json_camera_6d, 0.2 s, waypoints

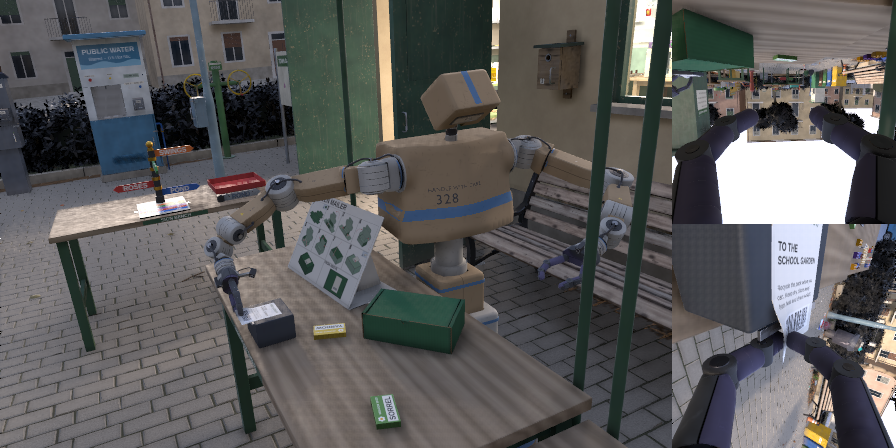R -270 250 1428, 39 73 -57, 15 -66 -74, 0, tips 0 -6 147, 0 9 148. L 558 144 1303, -80 51 -33, 52 29 -81, 44, tips 0 31 146, 0 -30 147. Base. Camera 800, -8 -94 -33
{"right": {"position": [-0.270, 0.250, 1.428], "rotation": [0.910, -0.198, 0.365, 0.153, -0.659, -0.737], "gripper": 0.000, "thumb": [0.000, -0.006, 0.147], "index": [0.000, 0.009, 0.148]}, "left": {"position": [0.558, 0.144, 1.303], "rotation": [0.317, 0.811, 0.492, 0.517, 0.287, -0.806], "gripper": 0.044, "thumb": [0.000, 0.031, 0.146], "index": [0.000, -0.030, 0.147]}, "base": [0.000, 0.000, 0.000]}

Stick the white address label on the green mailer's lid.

{"right": {"position": [-0.270, 0.250, 1.428], "rotation": [0.910, -0.198, 0.365, 0.153, -0.658, -0.737], "gripper": 0.000, "thumb": [0.000, 0.009, 0.138], "index": [0.000, -0.015, 0.134]}, "left": {"position": [0.558, 0.144, 1.302], "rotation": [0.317, 0.810, 0.493, 0.517, 0.289, -0.806], "gripper": 0.044, "thumb": [0.000, 0.030, 0.146], "index": [0.000, -0.031, 0.147]}, "base": [0.000, 0.000, 0.000]}
